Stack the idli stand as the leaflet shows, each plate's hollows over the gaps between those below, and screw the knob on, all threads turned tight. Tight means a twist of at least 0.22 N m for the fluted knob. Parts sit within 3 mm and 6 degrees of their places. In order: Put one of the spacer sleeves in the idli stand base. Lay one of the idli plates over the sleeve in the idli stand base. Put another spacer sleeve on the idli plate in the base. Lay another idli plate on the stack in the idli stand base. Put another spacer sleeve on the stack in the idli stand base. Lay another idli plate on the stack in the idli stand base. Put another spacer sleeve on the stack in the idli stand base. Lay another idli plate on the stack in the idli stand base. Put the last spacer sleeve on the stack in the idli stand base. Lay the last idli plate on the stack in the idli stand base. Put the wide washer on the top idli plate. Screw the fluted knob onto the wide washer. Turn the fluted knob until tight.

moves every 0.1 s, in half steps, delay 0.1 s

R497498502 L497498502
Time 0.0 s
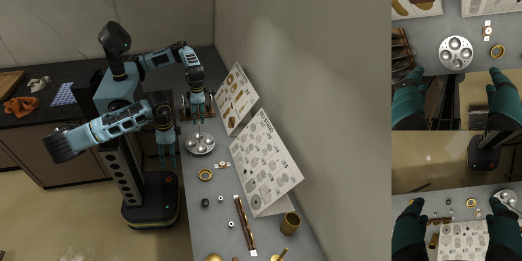C544 R473658386500600500496500600112t519434631i519566631m481566631r481434631e402617361 L500675464500600500504500400112t519566631i519434631m481434631r481566631e479628537

R497494502 L497494502
R497482502e502484499 L497484502e500484497
R497466502e502466499 L498466501e500468497
R497448502e502450499 L498448501e500450497
R497436502e503444500 L497436502e499442498
R497434502e504444499 L497434502e499442498
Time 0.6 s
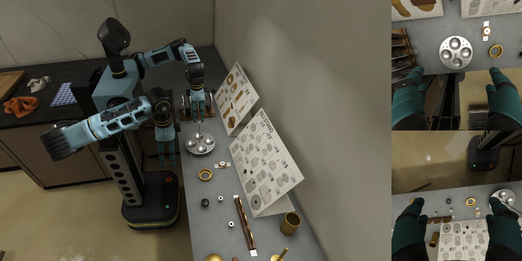C544 R473653386500600500496500600112t519434631i519566631m481566631r481434631e402612361 L500670464500600500504500400112t519566631i519434631m481434631r481566631e479623537

R498438501e503444500 L497438502e499444498
R498444501e503446500 L497444502e500448497
R498448501e503448500 L497448502e499448498
R497448502e502450499 L497450502e500450500
R497448502e502450499 L498448504e500448500
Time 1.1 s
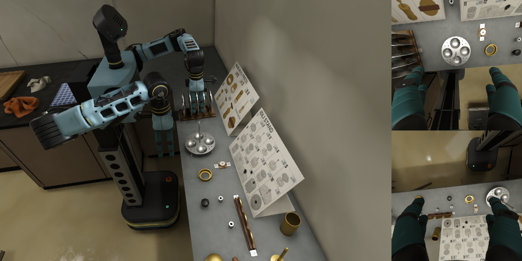C544 R473640386500600500496500600112t519434631i519566631m481566631r481434631e403600361 L500657464500600500504500400112t519566631i519434631m481434631r481566631e479611537

R497450502e502450499 L498450504e502450499
R497460502e500450500 L497460502e502454499
L498476501
R497490502
hold
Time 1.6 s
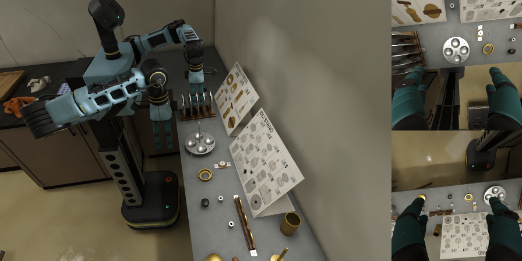C544 R473631386500600500496500600112t519434631i519566631m481566631r481434631e402590361 L500648464500600500504500400112t519566631i519434631m481434631r481566631e479601537

hold
L497498502
hold
hold
B499495501
B497487504
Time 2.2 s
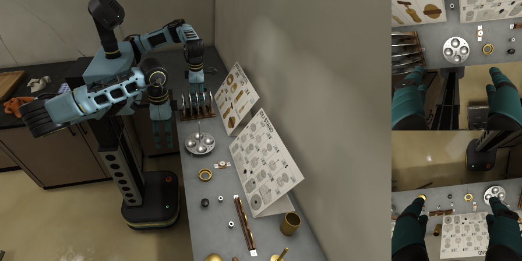C544 R473631386500600500496500600112t519434631i519566631m481566631r481434631e402590361 L500648464500600500504500400112t519566631i519434631m481434631r481566631e479601537

B495476507
B493466509
B491456511
B490450513
B490446514
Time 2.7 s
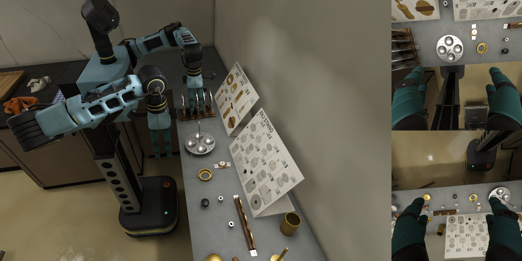C544 R473631373500600500493500600112t519434631i519566631m481566631r481434631e403590348 L498648452500600500507500400112t519566631i519434631m481434631r481566631e475601526

B489444514
B489444515
B490446514
B491451513
B491457511
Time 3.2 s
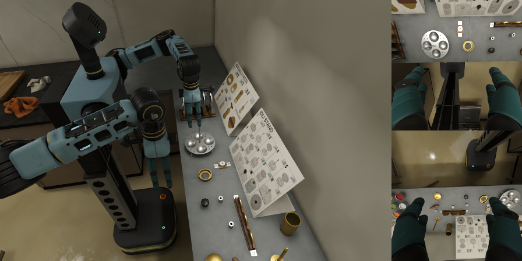C544 R475631348500600500488500599112t519434631i519566631m481566631r481434631e406590320 L496648428500600500512500401112t519566631i519434631m481434631r481566631e469601502

B493466509
B495475506
R497496510 B497487503
hold
hold
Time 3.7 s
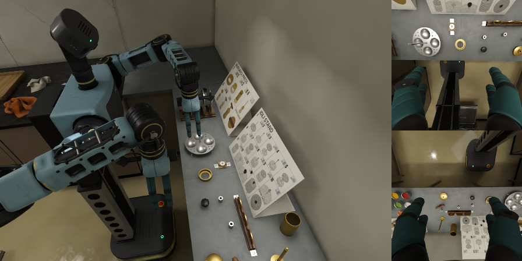C544 R476631336500600500486500599112t519434631i519566631m481566631r481434631e408590304 L495648416500600501515501401112t519566631i519434631m481434631r481566631e466601488

hold
hold
hold
R510512503502498496500t500506500i500494500m500494500r500506500 L497492515496492501500t500494500i500506500m500506500r500494500
R524526517503496490500t500512500i500488500m500488500r500512500 L498484545493484503500t500488500i500512500m500512500r500488500
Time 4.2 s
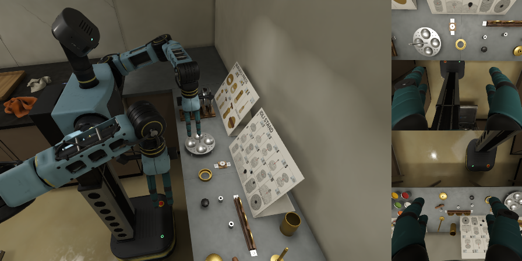C544 R476631337500600500486500599112t519434631i519566631m481566631r481434631e408590304 L495648417500600500515500401112t519566631i519434631m481434631r481566631e466601487

R546546535505492483500t500512500 L500476580487472506500t500488500i500512500m500512500r500488500
R563560547507490477500t500511500i500489500m500489500r500511500 L500470600482464507500t500489500i500511500m500511500r500489500
R576574550509488473500t500511500i500489500m500489500r500511500 L499466608479458509500t500489500i500511500m500511500r500489500
R578584550512486470500t500511500i500489500m500489500r500511500 L499464608479458509500t500489500i500511500m500511500r500489500
R579590547513486469500t500511500i500490500m500490500r500510500 L498464607480458511500t500489500i500511500m500511500r500489500
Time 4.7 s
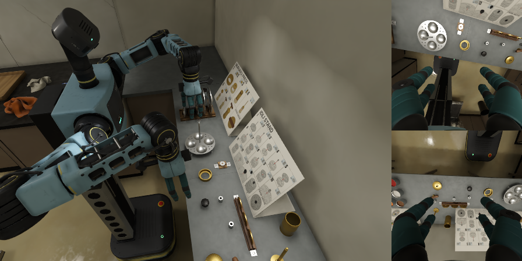C544 R488643344513599505479498598080t519453631i519549632m481549632r481451632e415594302 L495642434497599488537490408080t519547631i519451631m481451631r481549631e462601505

R576596547513488469500t500511500i500490500m500490500r500510500e548542487 L496466608480458511500t500489500i500511500m500511500r500489500
R574598548515488468500t500511500i500489500m500489500r500511500 L496468611479458509500t500489500i500511500m500511500r500489500
R570600549515488468500t500512500i500489500m500489500r500511500 L497470615479458509500t500488500i500511500m500511500r500489500
R567602552515488468500t500512500i500489500m500489500r500511500 L500476618481456508500t500488500i500512500m500512500r500488500
R562604553513488469500t500506499i500488499m500488499r500512499 L501482620479456506500t500495500i500511500m500511500r500489500
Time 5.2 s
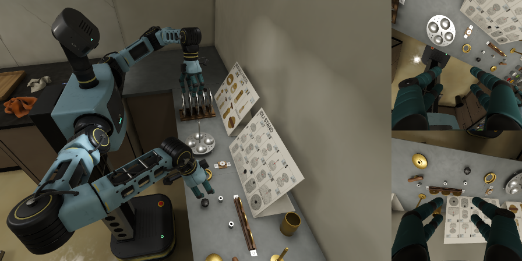C544 R506664354532593517469493595047t519470632i519534632m481534632r481466632e426604299 L495635456498596471564479426047t519530631i519467632m481467632r481533632e450605526

R557606552513488469500t500504499i500494499m500494499r500506499 L502488621481456505500t500496500i500506500m500506500r500494500
R551610554511486468500 L502494621480458503500t500498499i500502499m500502499r500498499e415520563
R545612556509484470500t500506499i500494499m500494499r500506499 L502500624481458502500t500493498i500507498m500507498r500493498
R537614560508484468500t500501500i500498500m500498500r500502500 L501508627482456499500t500499500i500502500m500502500r500498500
R533614561506484469500t500504499i500492498m500492498r500508498 L504516630482456497500
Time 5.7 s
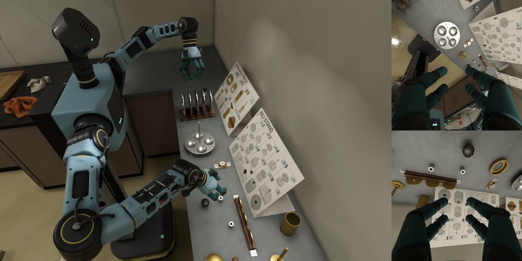C544 R518687366548583529457493590029t519478630i519524631m481524631r481476631e435625298 L496634482507590457585472454029t519522630i519477631m481477631r481523631e433610541

R529616559506484469500t500498501i500500501m500500501r500500501 L504524633483456495500
R525612554504486473500i500501501m500501501r500499501 L505532634483456495500
R519606543503488478500 L505538634485456494500
R510586528502494486500 L505542634484456492500
R503564513501496492500 L505544632485456491500
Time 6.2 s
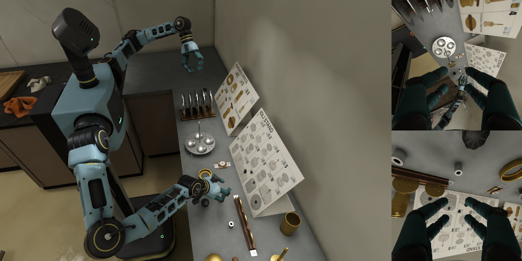C544 R525711377559571538447499585030t519477631i519523631m481523631r481477631e438649305 L498640511525583451593465489031t519523631i519476631m481476631r481524631e414616549

R500536503 L502546624485456494500
L498548617486454496500
R499504498 L496552608485454497500
L494554602485454497500
L492558596485454497500
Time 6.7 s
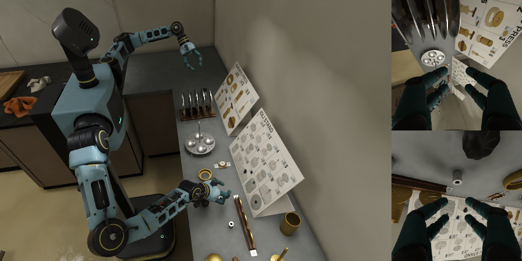C544 R525717379560569539446500584030t519477631i519523631m481523631r481477631e438655308 L500650537545576452589462524031t519523631i519476631m481476631r481524631e401620550

L490562590486454498500
L488564584486454498500
L487566580486454501500
L485568574486454501500
L482570571484454502500
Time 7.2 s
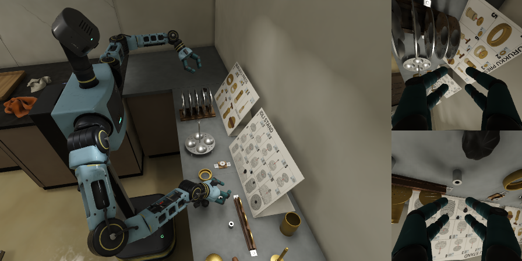C544 R525717379560569539446500584030t519477631i519523631m481523631r481477631e438655308 L498664556560570462576467556031t519523631i519476631m481476631r481524631e394621550

L480572565484454502500
L479574560484456502500
L478576556485456504500
L478576553485454504500
L478576553485454504500
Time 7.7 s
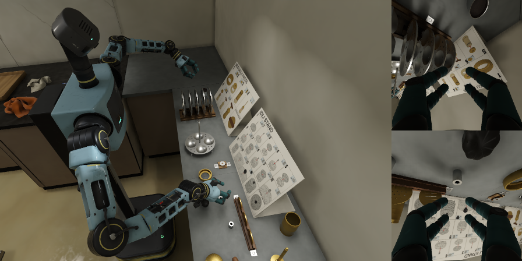C544 R525717379560569539446500584030t519477631i519523631m481523631r481477631e438655308 L495680570569568474553477581031t519523631i519476631m481476631r481524631e391622550

L477576552483454504500
L477578552484456505500
L477578552484454505500
L479578550484454505500
L479578550485454504500
